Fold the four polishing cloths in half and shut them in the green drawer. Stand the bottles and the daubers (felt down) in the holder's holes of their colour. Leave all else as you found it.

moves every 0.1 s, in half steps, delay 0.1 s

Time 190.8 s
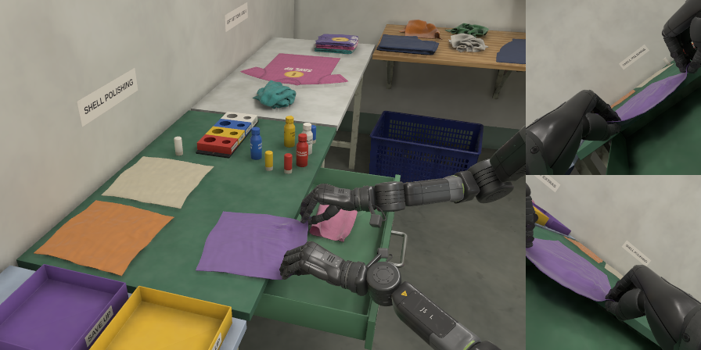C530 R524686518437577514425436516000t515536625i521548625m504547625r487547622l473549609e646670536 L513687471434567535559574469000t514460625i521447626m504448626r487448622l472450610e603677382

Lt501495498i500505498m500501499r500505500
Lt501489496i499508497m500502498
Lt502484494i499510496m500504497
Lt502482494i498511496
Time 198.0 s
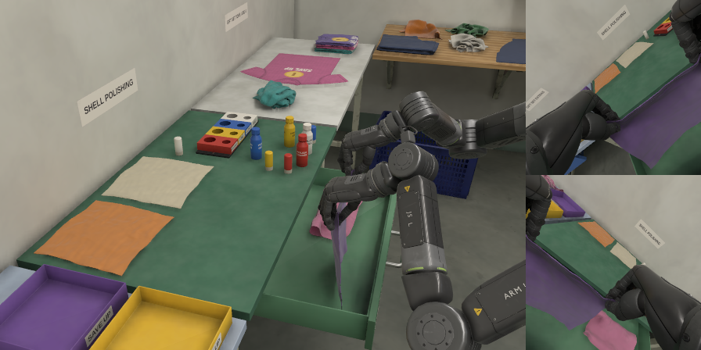C530 R549654518480598504404480521000t515536624i521548625m504547625r487547622l473549609e636649556 L535655471481598508590520461000t514459625i521447626m504449626r487453622l472451610e569655390

R479524506 L482530503
R478522507 L478528504e501502492
R478522507 L476524505
R478522507 L476522505
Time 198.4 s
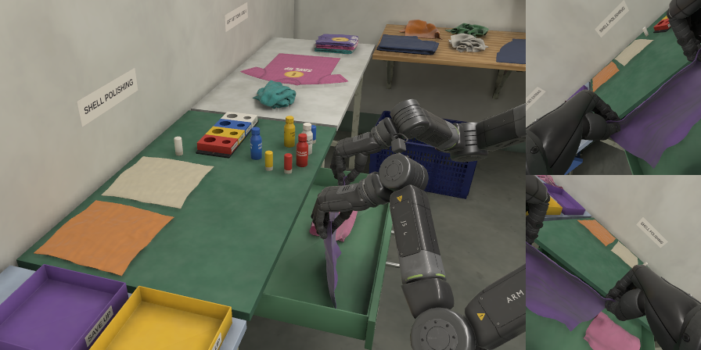C530 R545659520480598504404480521000t515536624i521548625m504547625r487547622l473549609e636651554 L531661472481598508590520461000t514459625i521447626m504449626r487453622l472451610e570656388

R478522507 L476524505
R478522507 L475524506
R479522506 L475524506
R479522506 L476524505
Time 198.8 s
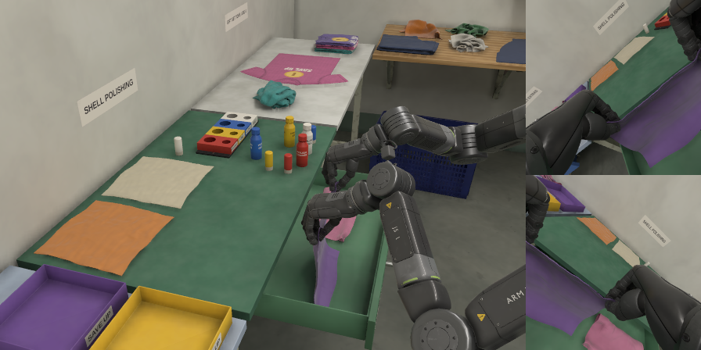C530 R540664521480598504404480521000t515536624i521548625m504547625r487547622l473549609e635652553 L526666473481598508590520461000t514459625i521447626m504449626r487453622l472451610e570656389

R479522506 L476526505
R479524508 L476526505
R479524508 L478526507
R479524506 L478526507
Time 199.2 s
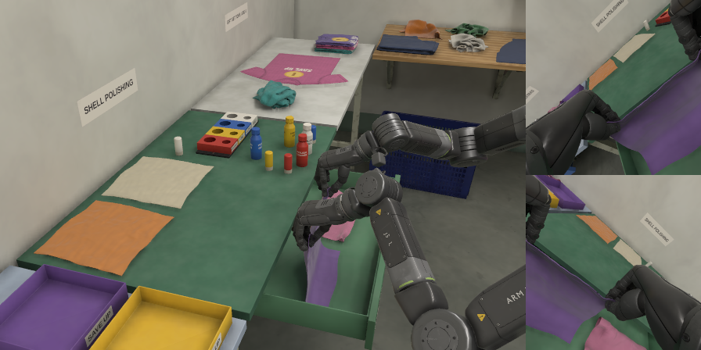C530 R536669523480598504404480521000t515536624i521548625m504547625r487547622l473549609e634653551 L521671475481598508590520461000t514459625i521447626m504449626r487453622l472451610e571657389

R481524504 L478528507
R481524504 L478528504
R482526506 L479526506
R482526506 L479526506
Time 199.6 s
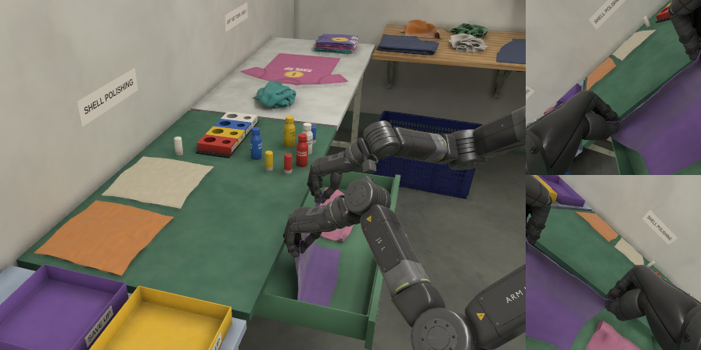C530 R531674524480598504404480521000t515536624i521548625m504547625r487547622l473549609e633654550 L517677476481598508590520461000t514459625i521447626m504449626r487453622l472451610e571657390

R482526506 L479528506
R482524506 L480528503
R484522505 L482524503
R485520504 L485520504e496496505
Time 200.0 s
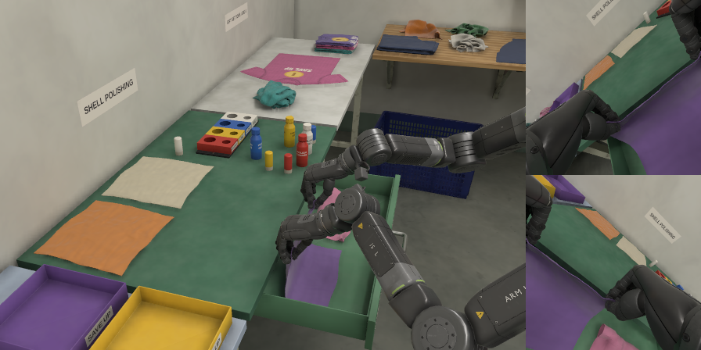C530 R528680525480598504404480521000t515536624i521548625m504547625r487547622l473549609e632655548 L512683478481598508590520461000t514459625i521447626m504449626r487453622l472451610e572658392

R490514503 L487516502
R491508502 L490510500
R496504501
R500500500 L500500500
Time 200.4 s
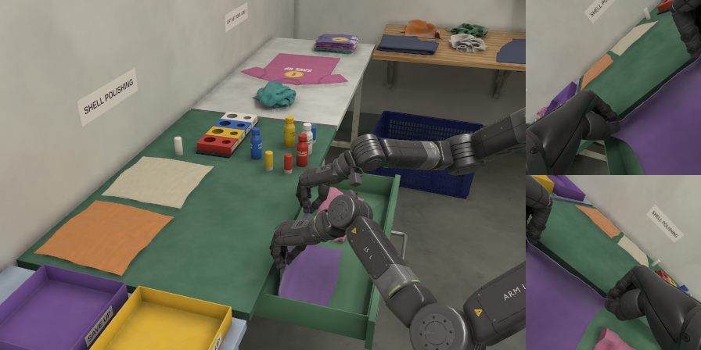C530 R525683526480598504404480521000t515536624i521548625m504547625r487547622l473549609e631656547 L510686479481598508590520461000t514459625i521447626m504449626r487453622l472451610e571657392

L502498499
hold
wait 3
R506502498501500502500 L503502498501500502500
R509506496 L506506495
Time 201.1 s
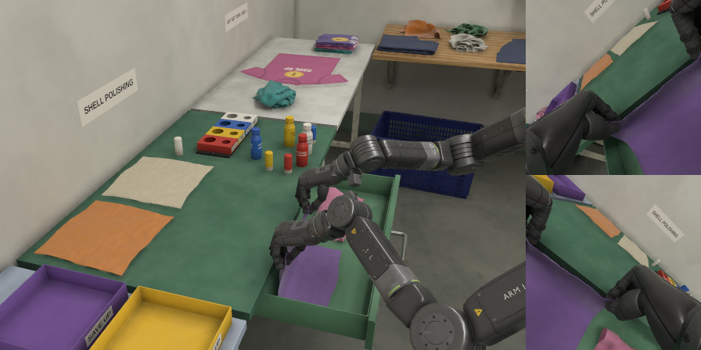C530 R525683526480598504404479521000t515536624i521548625m504547625r487547622l473549609e631656547 L510686479481598508590521461000t514459625i521447626m504449626r487453622l472451610e572657392

R514514495501500504500 L512514493501500504500
R518518494501500504500 L515516494501500504500
R521524494502500506500 L517520492502500506500
R521524492502500506500 L518522491504500505500
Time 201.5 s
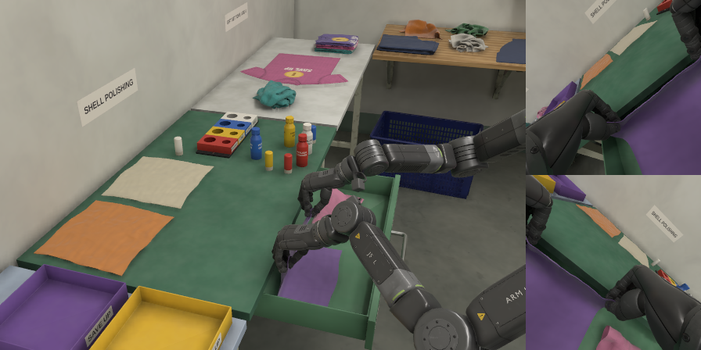C530 R528686525477597505405477521000t515536624i521548625m504547625r487547622l473549609e635658547 L512689478479597509589523461000t514459625i521447626m504449626r487453622l472451610e574660390

R523524490500500507500 L520524490502500506500
R523524490500500507500 L520522490502500506500
R524526492502500506500e530512500 L520522490502500506500
R523524490502500506500e527512500 L520522490503500508500
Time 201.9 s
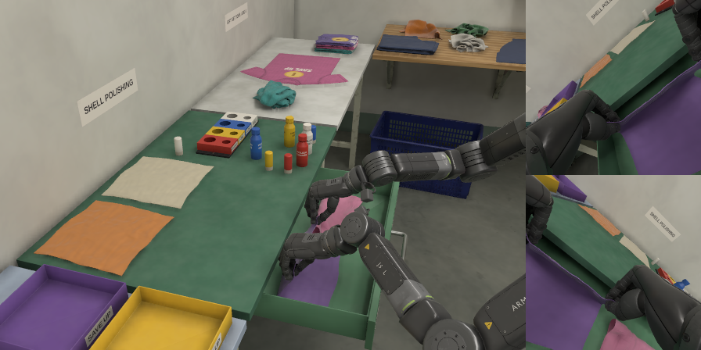C530 R532691524473596506406472520000t515536624i521548625m504547625r487547622l473549609e641661546 L515694477475596511588527461000t514459625i521447626m504449626r487453622l472451610e578663387

R523524490502500506500e530512497 L520520490503500508500
R523526490500500507500e531514492 L522520489503500508500
R523526490502500509500e531514492 L522520489502500506500
R523526490503500508500e533516490 L523522490503500508500
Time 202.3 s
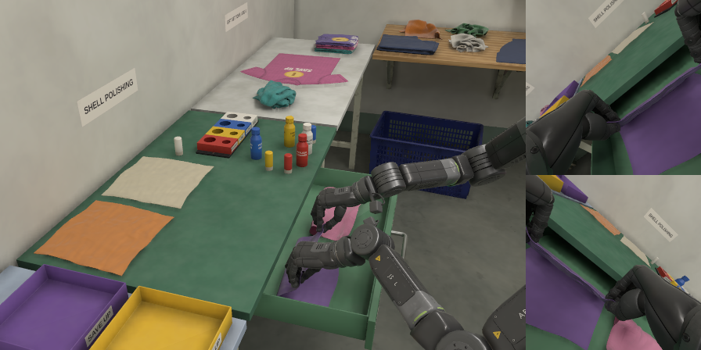C530 R536697522469595506407468520000t515536624i521548625m504547625r487547622l473549609e647664545 L519698475470595513587532462000t514459625i521447626m504449626r487453622l472451610e583666384

R523526490503500508500 L520524490503500508500
R521526492502500509500 L518524491503500508500
R518528491502500509500 L516524491503500508500
R517528492503500508500 L516524491503500508500
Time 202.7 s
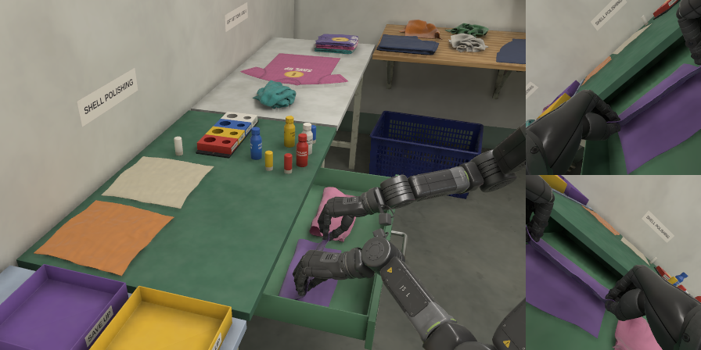C530 R540702520463593508409463520000t515536624i521548625m504547625r487547622l473549609e653667542 L523703473466593515585537463000t514459625i521447626m504449626r487453622l472451610e587669382

R515528494502500506500 L514524492503500508500
R514524495502500506500 L514522495
R509518496 L508514497502500503500e508504494
R506512498500500503500 L505510496502500503500e504502495
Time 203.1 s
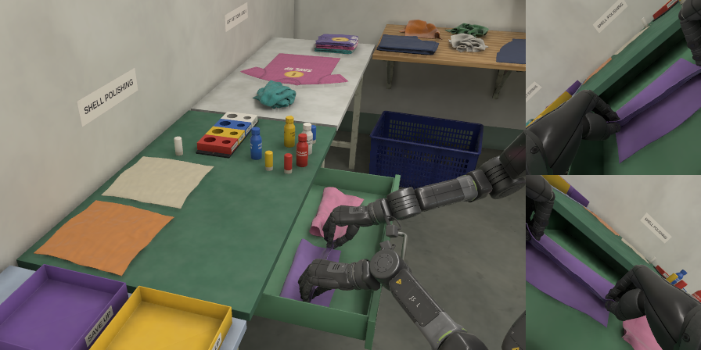C530 R542707519459591509411458519000t515536624i521548625m504547625r487547622l473549609e657670539 L525708472462591516583541463000t514459625i520447626m504449626r487453622l472451610e591671381

R504506499
hold
hold
R500498500
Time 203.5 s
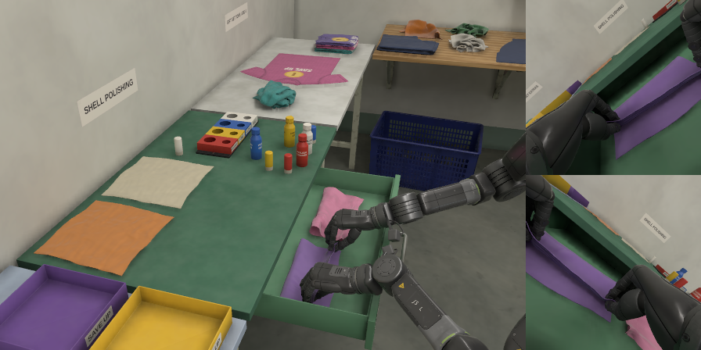C530 R543709519459591509411458519000t515536624i521548625m504547625r487547622l473549609e658670538 L525709472461591517583543464000t514459625i520447626m504449626r487453622l472451610e591671380

hold
Rt501509497i500496499m500501500r499505501l498504501 L502498499t502489496i500507498m500500499r500496501l499497501
R502496499t500491501i501516503m499520503r498520503l495516503 L502496499t501510501i501487502m500485502r498480503l496483503
R503494498t500471501i501534503m499542502r498537502l497533501 L503494498t501534500i501469501m500466501r499465502l498462500
R506492498t500464500i500544500m500543500r499537500l502535498 L505492496t501539500i500457499m500464500r498462499l502465498
R508490497i499532498m501527497r501524498l502527496 L506492498t500532498i499471497r501476498l502475496
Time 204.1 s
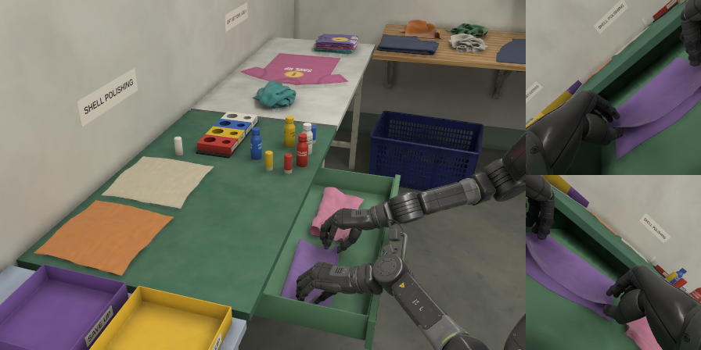C530 R543708519459591509411458519051t515513626i522576630m503583628r485580625l469579611e658670539 L526708472461591517583542464050t515485626i522420628m504419627r486421624l469418611e591671380

R506490498i499517497m501512498r503511498 L507490500i499486497m500486498r502488498l502487496
R505490496i500507498m500504499r502508498l501508497 L506490498i500497499r502492499l501492497
R505490496 L506490498
R505486496 L505486496499500498500t500501500
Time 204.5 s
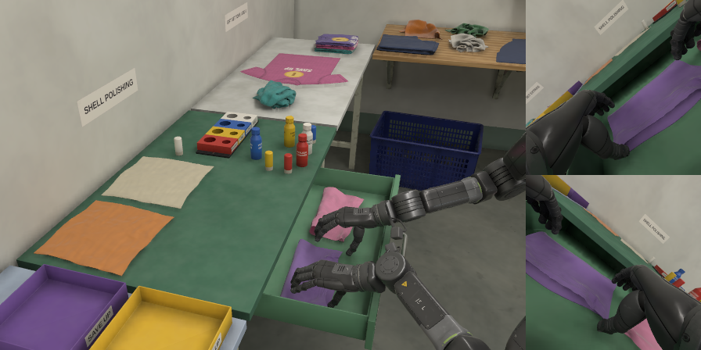C530 R544707519459591509411458519079t515499624i521593626m504594626r488594622l472593608e659670539 L527707472461591517583543464079t515500624i521406625m504406625r487406622l472405607e592671379

R503476498500500497500 L504478499498500497500
R502462499500500493500 L502464499497500492500
R499448498499500488500 L500450500496500491500
R494440499498500487500e464476529 L494440499494500489500
